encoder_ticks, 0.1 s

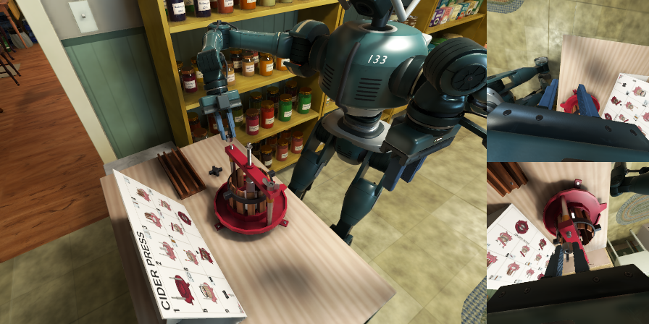R joints 101 59 -95 110 -72 64 -22, 459 -168 1008, 16 47 -87, -94 33 1, 19. L joints 113 59 -88 109 -71 106 -54, 401 270 1096, 0 0 -100, 96 -28 0, 37. Torso joints 371. Base. Camera 828 327 1438, -49 -57 -66, -74 67 -4
3196,2723,963,3305,1225,2779,1796,19,3333,2721,1042,3287,1235,3256,1436,37,371,0,0,2048

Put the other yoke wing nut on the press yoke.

3187,2723,962,3312,1222,2773,1785,1,3333,2721,1042,3287,1235,3256,1436,37,371,0,0,2048
